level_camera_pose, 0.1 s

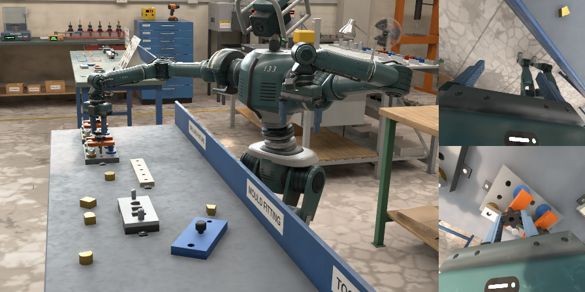R -487 572 2198, -1 100 0, 91 1 -42, 38. L 241 381 1575, 0 100 0, -71 0 70, 110. Base. Camera 666, 0 27 96, 100 -2 0
R378643800499600500591501458038 L560595644500600500429500570110 B500500500

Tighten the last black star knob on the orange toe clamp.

R378643800499600499560500420028
